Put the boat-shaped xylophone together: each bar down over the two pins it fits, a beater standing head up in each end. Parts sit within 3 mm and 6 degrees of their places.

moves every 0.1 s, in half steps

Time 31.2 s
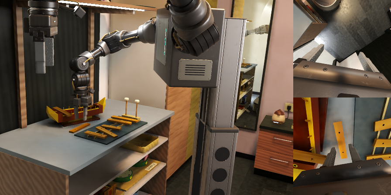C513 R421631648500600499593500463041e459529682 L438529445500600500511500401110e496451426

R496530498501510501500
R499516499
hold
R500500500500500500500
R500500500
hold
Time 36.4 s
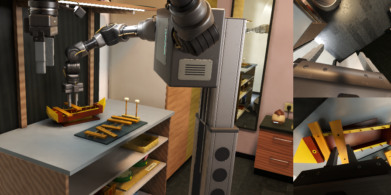C513 R405620675500600500575500566027e456517683 L438529445500600500511500401110e496451426

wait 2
R501506499
R501512499
R501516499
R500518500
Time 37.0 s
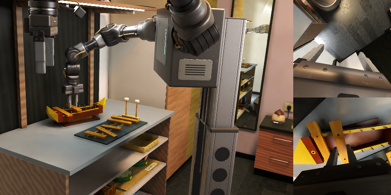C513 R405622675500600500575500566027e456519682 L438529445500600500511500401110e496451426

R500518500
R500518500
hold
R500504500
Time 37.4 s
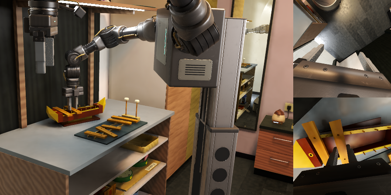C513 R405625675500600500575500566027e455521681 L438529445500600500511500401110e496451426

hold
hold
R501500501499500499510
hold
hold
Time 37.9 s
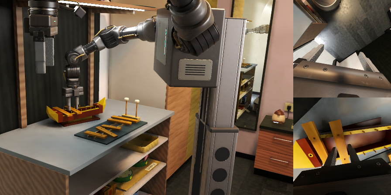C513 R405625676500600499575500566037e455521681 L438529445500600500511500401110e496451426

hold
R504488499
R511472497501498501500
R534462495501492501504
